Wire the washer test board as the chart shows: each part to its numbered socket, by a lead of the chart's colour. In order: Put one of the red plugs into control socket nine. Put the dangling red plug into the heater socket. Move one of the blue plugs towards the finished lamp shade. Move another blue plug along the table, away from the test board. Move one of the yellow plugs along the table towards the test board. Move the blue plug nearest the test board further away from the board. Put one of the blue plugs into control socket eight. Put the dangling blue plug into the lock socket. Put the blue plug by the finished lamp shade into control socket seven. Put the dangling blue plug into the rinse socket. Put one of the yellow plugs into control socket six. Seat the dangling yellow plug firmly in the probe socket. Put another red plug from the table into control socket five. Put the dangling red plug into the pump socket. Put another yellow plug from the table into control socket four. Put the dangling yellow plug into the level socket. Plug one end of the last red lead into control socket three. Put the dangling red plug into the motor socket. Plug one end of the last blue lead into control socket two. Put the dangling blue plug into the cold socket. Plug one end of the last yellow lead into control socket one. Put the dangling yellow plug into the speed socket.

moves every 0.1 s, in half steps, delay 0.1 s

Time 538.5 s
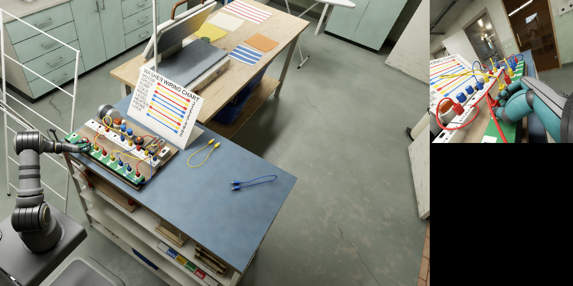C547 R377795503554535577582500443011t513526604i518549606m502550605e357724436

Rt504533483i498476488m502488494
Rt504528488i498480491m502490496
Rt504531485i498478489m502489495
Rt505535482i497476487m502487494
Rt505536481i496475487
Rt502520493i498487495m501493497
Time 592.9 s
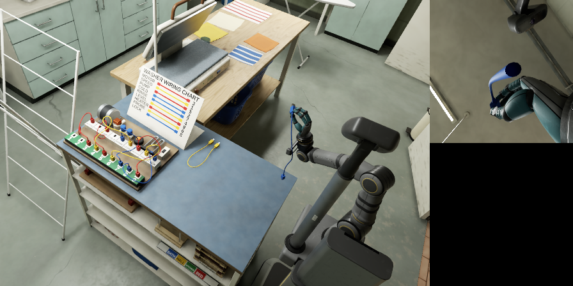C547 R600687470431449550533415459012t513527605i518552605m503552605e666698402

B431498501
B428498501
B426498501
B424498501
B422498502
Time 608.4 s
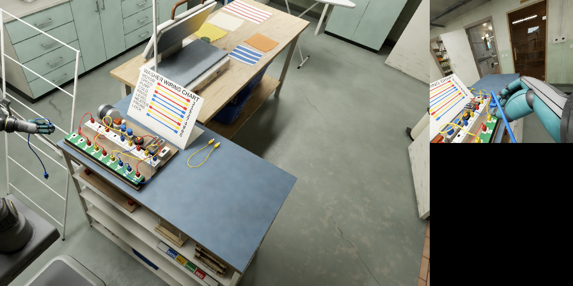C547 R361732468551554567582493443012t513527605i518552605m504552605e346697379

hold
hold
hold
hold
hold
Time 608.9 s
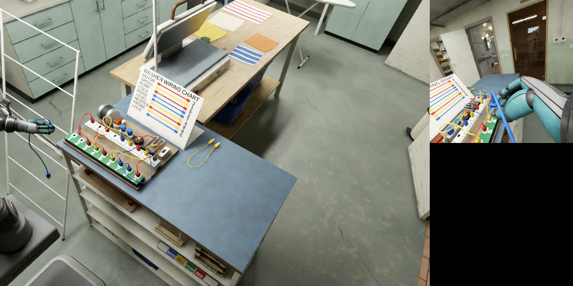C547 R361732468551554567582493443012t513527605i518552605m504552605e346697379

hold
hold
hold
hold
hold
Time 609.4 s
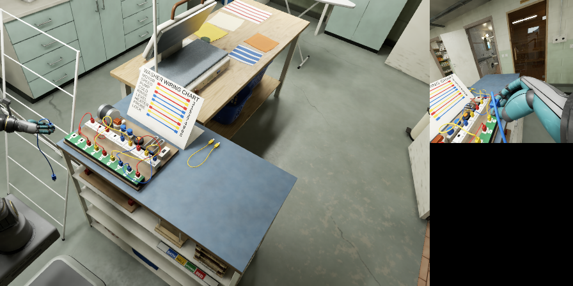C547 R361732468551554567582493443012t513527605i518552605m504552605e346697379

hold
hold
hold
hold
hold
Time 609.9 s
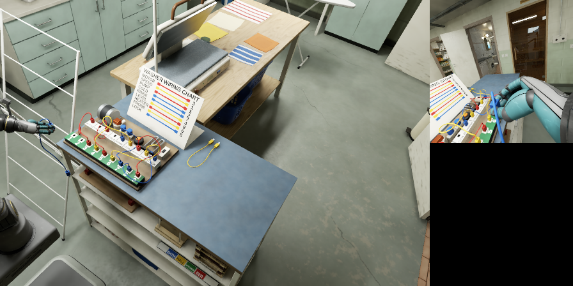C547 R361732468551554567582493443012t513527605i518552605m504552605e346697379

hold
hold
hold
hold
hold
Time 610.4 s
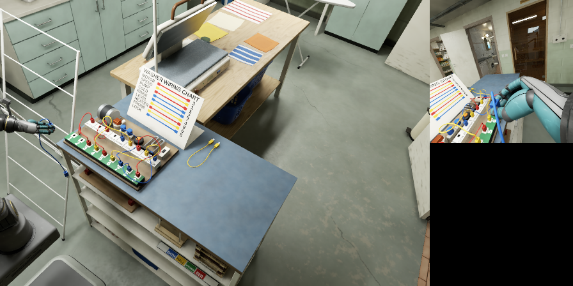C547 R361732468551554567582493443012t513527605i518552605m504552605e346697379

hold
hold
hold
hold
hold
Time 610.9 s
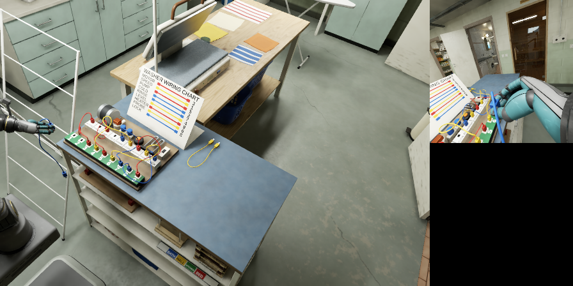C547 R361732468551554567582493443012t513527605i518552605m504552605e346697379

hold
hold
hold
hold
hold
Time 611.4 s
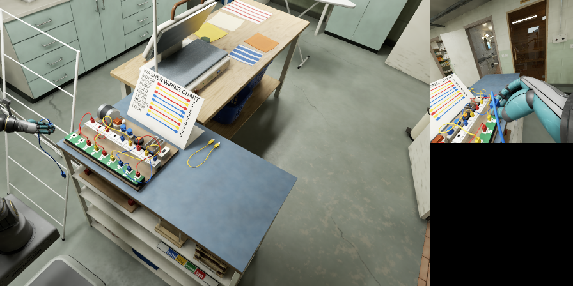C547 R361732468551554567582493443012t513527605i518552605m504552605e346697379

hold
hold
hold
hold
hold
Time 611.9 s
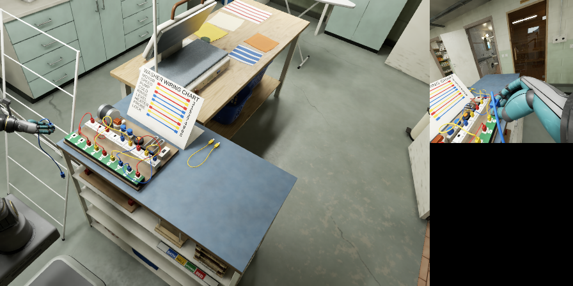C547 R361732468551554567582493443012t513527605i518552605m504552605e346697379

hold
hold
hold
hold
hold
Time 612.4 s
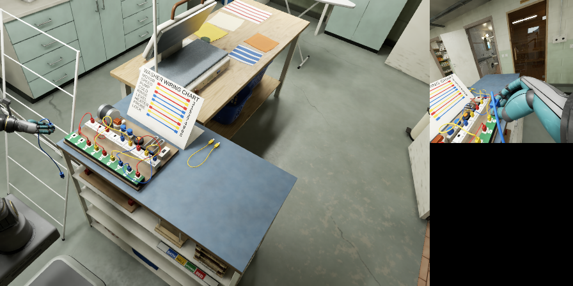C547 R361732468551554567582493443012t513527605i518552605m504552605e346697379

hold
hold
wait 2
R503526505
R506554509
R511588516
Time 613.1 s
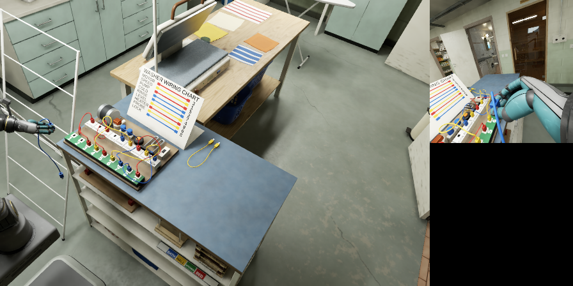C547 R361732468551554567582493443012t513527605i518552605m504552605e346697379

R515606519
R515616525t501516495i499491497
R518620532500498502500t502518494i499490497m500494498
R521616541t502519493i499488496
R521608549m500493497
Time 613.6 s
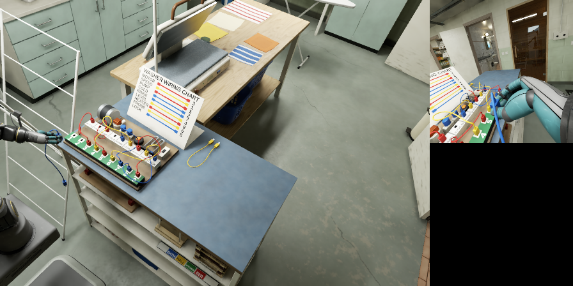C547 R363753472551554567582493443012t513527605i517552605m503552605e339697388

R521598557
R520588563
R517572571
R514556576
R509540581
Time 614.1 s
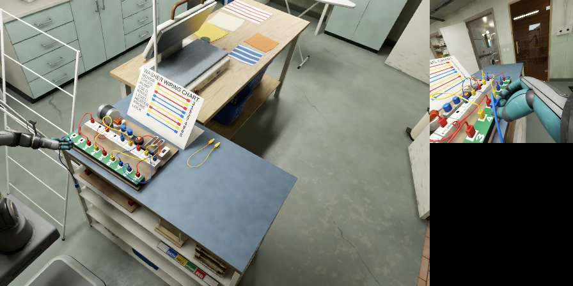C547 R367773484551554567582493444012t513528605i517552605m503552605e329702406

R506530583e470546568
R504524584
R500522582
R496522573
R490520561
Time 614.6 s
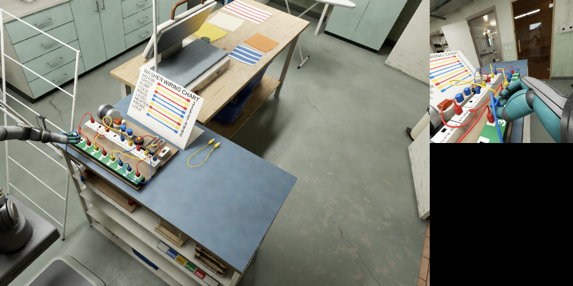C547 R368780500551555567582493443012t513528605i517552605m503552605e323711420

R486516548
R485512536t502516495i500490497m501494498
R489506522t501514495i500492497m501495498
hold
R499500504i500491497
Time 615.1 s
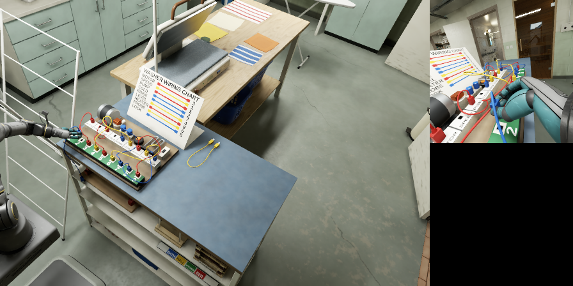C547 R366784510550555567582493444012t513527605i517552605m504552605e322718427

hold
hold
hold
R502510498500498502500
R502520498499498504500
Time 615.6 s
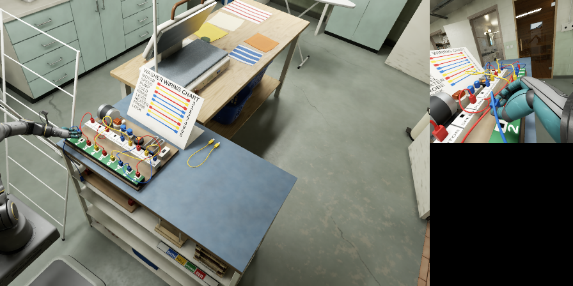C547 R365784511550555567583493444012t513527605i518552605m504552605e322719428

R502530498499498506500
R502530498499498506500
R502528498499498504500
R502522498
R502518498
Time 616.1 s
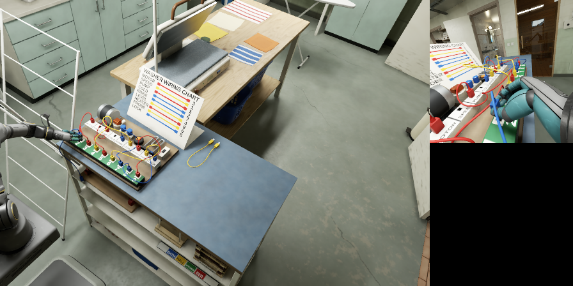C547 R365789511548556568584495445012t513527605i518552605m504552605e322720429

R502514498
R502510498
R502506500
R502504500
hold
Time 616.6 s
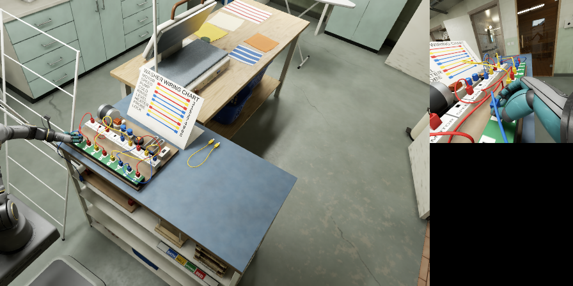C547 R365792510547556568584495445012t513527605i518552605m504552605e321721430

hold
Rt502517495i499490497m500493498
Rt502518493i499489496m500493497
Rt502519493i499488496
R502504500t503528488i499482493m500489496
R502512502t505535481i499477489m500486494
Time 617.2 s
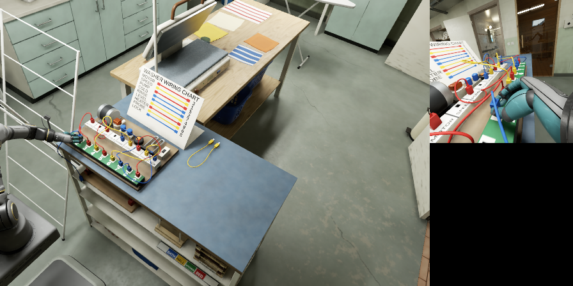C547 R365792510547556568584495445012t513528605i518552605m504552605e321721430

R500518502i498477489
R499524504t505535480
R499524506i499476488
R498528508
R498528510
